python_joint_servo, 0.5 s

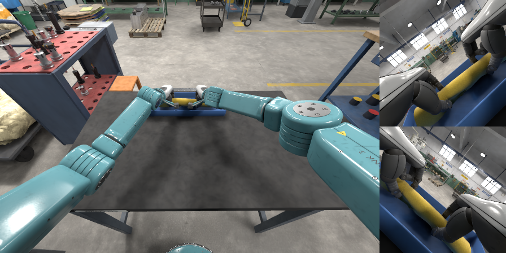R joints 86 5 -102 44 -145 29 -105, 746 -30 830, 30 16 -94, 94 10 32, 11, tips 18 27 125, 16 61 126, 7 45 63. L joints 58 4 -33 55 10 -42 27, 744 94 832, 32 -14 -94, -94 7 -33, 9, tips 15 -31 125, 16 -65 126, 6 -45 63. Torso joints 255. Base. Head 1 49. Camera 168 1 1306, 66 1 -75, 1 -100 0
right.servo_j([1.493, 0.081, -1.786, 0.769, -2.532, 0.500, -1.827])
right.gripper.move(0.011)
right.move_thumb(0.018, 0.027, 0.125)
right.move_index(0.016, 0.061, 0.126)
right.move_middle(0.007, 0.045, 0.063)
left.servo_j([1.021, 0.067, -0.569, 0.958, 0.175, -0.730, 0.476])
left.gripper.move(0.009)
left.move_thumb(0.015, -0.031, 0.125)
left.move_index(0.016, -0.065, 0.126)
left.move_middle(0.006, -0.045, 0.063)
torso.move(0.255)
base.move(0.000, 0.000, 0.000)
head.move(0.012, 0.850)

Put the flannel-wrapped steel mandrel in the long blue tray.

right.servo_j([1.519, 0.091, -1.801, 0.793, -2.318, 0.547, -1.975])
right.gripper.move(0.000)
right.move_thumb(0.019, 0.059, 0.113)
right.move_index(0.022, 0.030, 0.112)
left.servo_j([1.032, 0.072, -0.569, 0.974, 0.253, -0.842, 0.434])
left.gripper.move(0.000)
left.move_thumb(0.018, -0.061, 0.113)
left.move_index(0.020, -0.035, 0.113)
head.move(0.014, 0.849)
